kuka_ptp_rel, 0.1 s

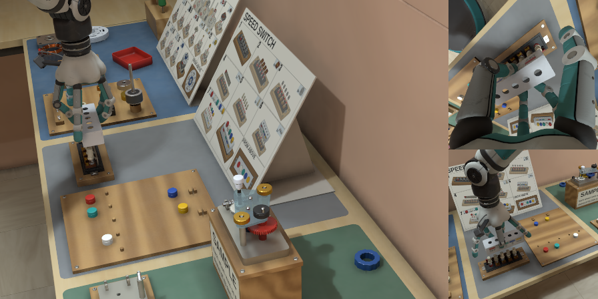R joints -43 48 81 0 52 48, 520 428 921, 0 -1 -100, 100 -8 0, 43, tips 0 -29 146, 89 -29 145, 16 24 146, -17 24 145, -100 -33 140. Torso joints 720. Camera 335 -1027 1642, 28 82 -50, 93 -35 -6

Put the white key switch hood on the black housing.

PTP_REL {A1 -0.32, A2 0.80, A3 -0.56, A4 0.01, A5 -0.25, A6 0.31}
GRIP(28.1)
